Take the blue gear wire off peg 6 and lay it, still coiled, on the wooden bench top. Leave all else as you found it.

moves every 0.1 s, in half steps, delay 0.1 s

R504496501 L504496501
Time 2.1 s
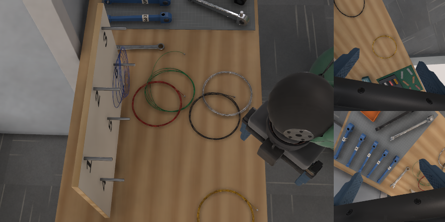C566 R500687453500600500571500430110e554636568 L539684310500600500571500430110e664646290

L502498502502502500500
L497498506508504499497
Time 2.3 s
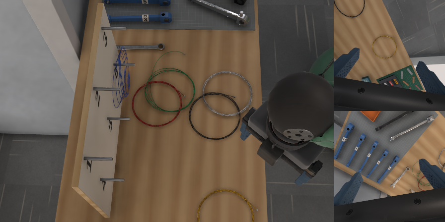C566 R500687453500600500571500430110e554636568 L539684310500600500571500430110e664646290

L492502513517508497500
L485504518525510494497
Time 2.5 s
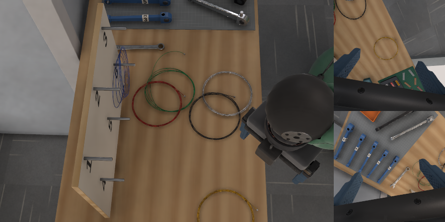C566 R500687453500600500571500430110e554636568 L538684311501600504570502429107e663647290

L479508525531512496500
L479506527535514496497
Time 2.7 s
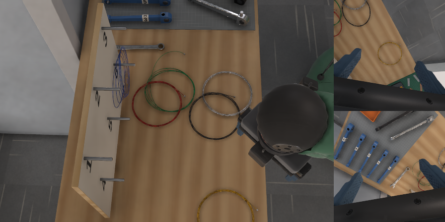C566 R500687453500600500571500430110e554636568 L536685313503599514567508426104e660650291

L481504527537512497500
L480502529539508499497
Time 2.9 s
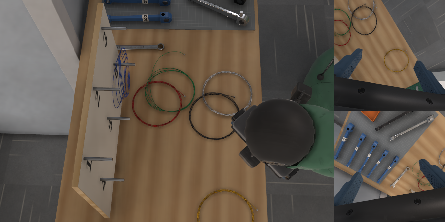C566 R500687453500600500571500430110e554636568 L533686316506596526564517425101e656655292

L482502531538504501500
L482500529538502501497
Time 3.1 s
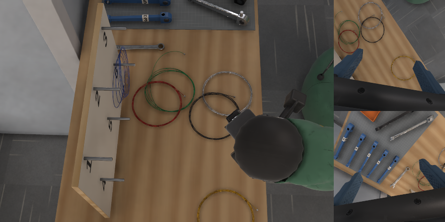C566 R500687453500600500571500430110e554636568 L531686319507592540562527426098e653660293

L482498529538498503500
L482498529538494505496
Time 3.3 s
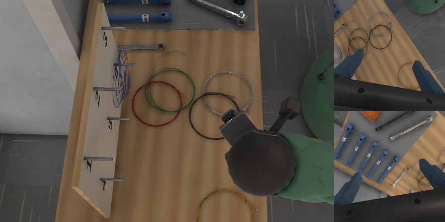C566 R500687453500600500571500430110e554636568 L529686322507585552562537431095e650665294

L484496530538490505500
L484494530539488507497
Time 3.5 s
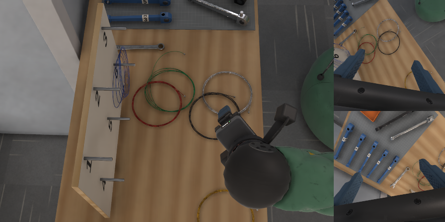C566 R500687453500600500571500430110e554636568 L527686325504578563562547438091e649670294

L484494530537484509500e492558497
L482496529535482508497e499556496
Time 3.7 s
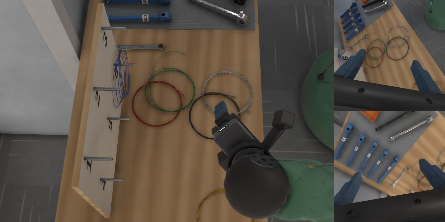C566 R500687453500600500571500430110e554636568 L525686328499568573564557448088e649676293

L482494531533480508500e503554494
L482496531533478510497
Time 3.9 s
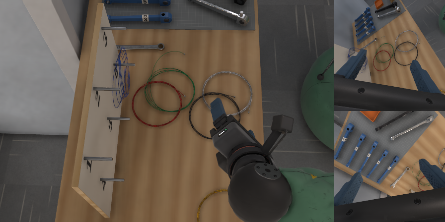C566 R500687453500600500571500430110e554636568 L522686331492559580565564460085e651681291

L482496529530474512500
L483498527528474511497
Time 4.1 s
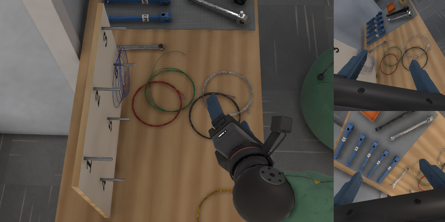C566 R500687453500600500571500430110e554636568 L520686335483549586566570473082e653687289

L482498529528472511500
L480502529526470511497
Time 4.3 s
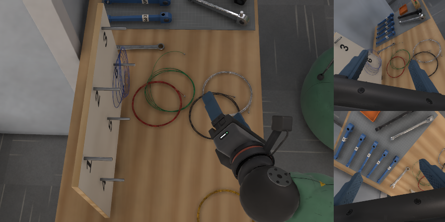C566 R500687453500600500571500430110e554636568 L518686338473540588565575486079e655693287

L479504529524470513500
L477502528522470512497
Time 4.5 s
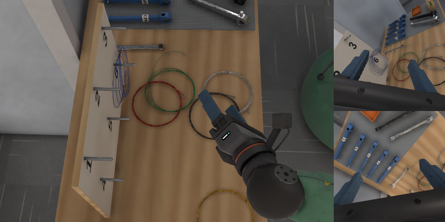C566 R500687453500600500571500430110e554636568 L516687341463531588563578500076e659699285

L475506528520468512500
L474508530518466511497
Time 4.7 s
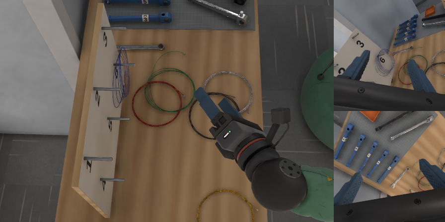C566 R500687453500600500571500430110e554636568 L513687343452522585559580513073e661705284

L474512532514464511500e510538500
L472514531512464512497e506526501
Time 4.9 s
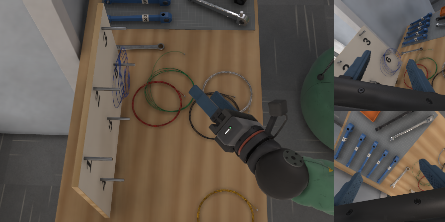C566 R500687453500600500571500430110e554636568 L510689347441515579554581525070e663710284

L468518533510462512500
L466520532508462512497
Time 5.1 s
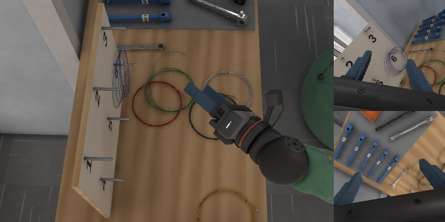C566 R500687453500600500571500430110e554636568 L506691350431509571546582535067e665712283

L463522534504462511500
L463526534501462508500
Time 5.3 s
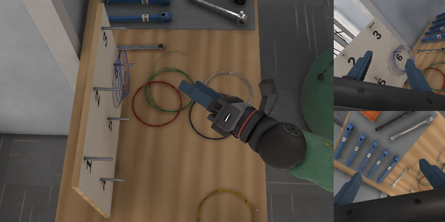C566 R500687453500600500571500430110e554636568 L502693353421505561538582543064e665712283

L465524534499466508497
R504496503 L470520529497472508500
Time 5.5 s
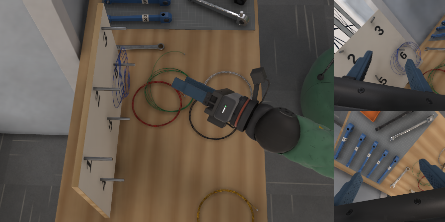C566 R500687453500600500571500430110e554636568 L498696357414502550529583547061e664703283

L473520526495474505500e446364537
L469524525493470503497e435368555
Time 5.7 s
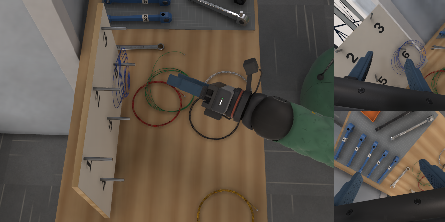C566 R500687453500600500571500430110e554636568 L494699360409500542523584549061e660689284

L460534527489466502500
L455538534485464503500
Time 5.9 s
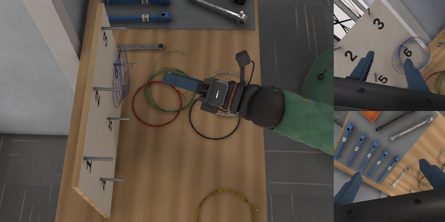C566 R500687453500600500571500430110e554636568 L491702363405500532516586549058e655674288

L455538534483464503500
L462534530486470501497
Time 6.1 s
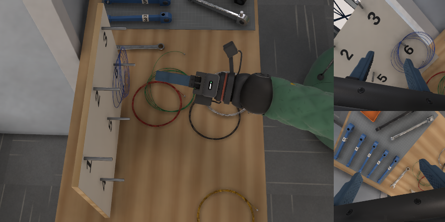C566 R500687453500600500571500430110e554636568 L486707366402500520509589546058e647662297

L476522520490478500500
L488512512494486501500
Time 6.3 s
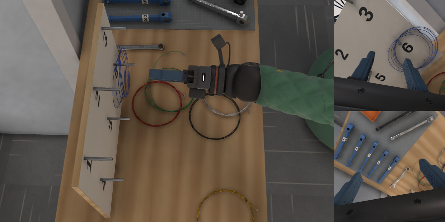C566 R500688453500600500572500430110e554636568 L482710369401500510504591542055e639656306

R504496499
R504496499
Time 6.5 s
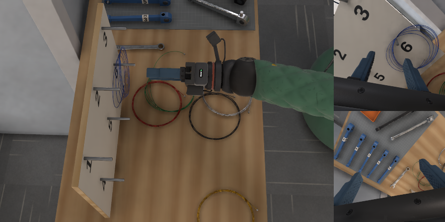C566 R500687453500600500571500430110e554636568 L481712370400500506502591540055e636655310

hold
hold
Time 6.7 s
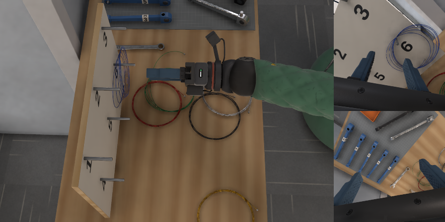C566 R500687453500600500571500430110e554636568 L481712370400500506502591540055e635655311

hold
L504496501
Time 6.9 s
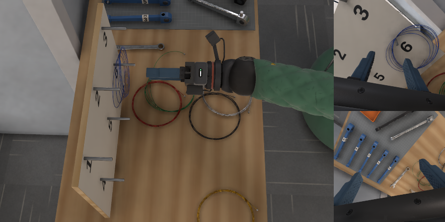C566 R500687453500600500571500430110e554636568 L481712370400500506502591540055e635655311

R504496501 L506492501
R504496501 L506492499
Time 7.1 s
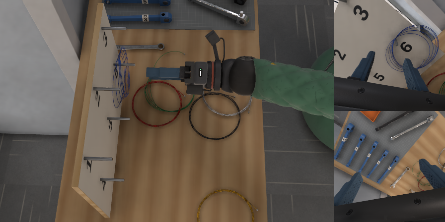C566 R500687453500600500571500430110e554636568 L481712370400500506502591540055e635655311

hold
hold
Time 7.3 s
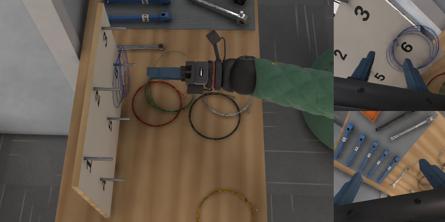C566 R500687453500600500571500430110e554636568 L481711370400500506502591540055e635654311

L485498503500500500493
L465498504500500500479
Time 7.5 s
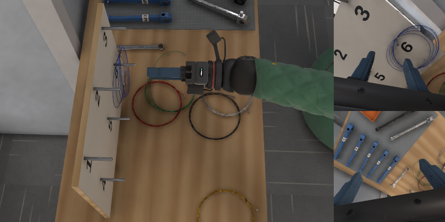C566 R500687453500600500571500430110e554636568 L481711370400500506502591540055e635654311

L442500506
L432500506502500498496
